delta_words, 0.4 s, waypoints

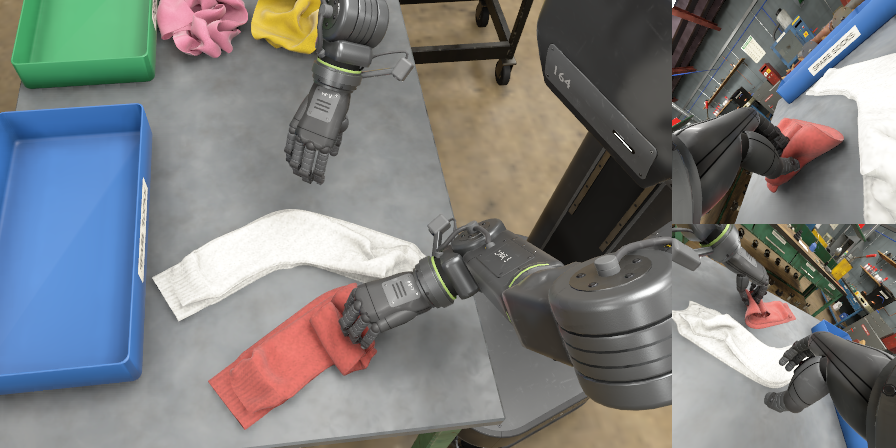R 7 705 536, 0 100 0, -43 0 -90, 40, tips 13 13 104, 17 66 105, 4 66 106, -10 66 102, -23 68 92. L 47 775 326, -38 92 -12, 88 40 27, 7, tips 13 -25 106, 18 -46 106, 3 -44 106, -11 -40 103, -23 -40 92. Base. Camera 1626, 3 85 53, 100 -3 0

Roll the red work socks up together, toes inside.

R right 1 tipaway 0 open 1t500499500l500500500 L right 4 up 24 near 5 tipaway 6 ccw 5 tipright 15 close 7t501482495i499511496m501504498r500501499l500500500
